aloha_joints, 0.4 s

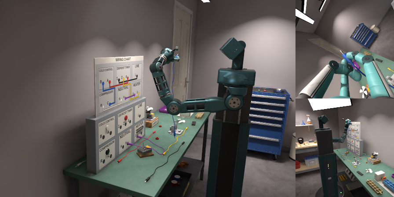R joints 82 73 87 -123 -60 -162, -82 -399 1455, -96 26 -2, 3 5 -100, 20, tips 0 30 107, 12 7 152, -10 6 148. Torso joints 588. Base. Camera 1464 16 1504, -91 -36 -21, -37 93 3
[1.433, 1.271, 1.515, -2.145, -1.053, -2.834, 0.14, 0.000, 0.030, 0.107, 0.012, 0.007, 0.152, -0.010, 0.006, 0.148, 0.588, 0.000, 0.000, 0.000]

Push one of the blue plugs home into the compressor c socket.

[1.422, 1.268, 1.524, -2.187, -1.065, -2.851, 0.03, 0.000, 0.030, 0.107, 0.003, 0.003, 0.147, 0.001, 0.002, 0.142, 0.588, 0.000, 0.000, 0.000]
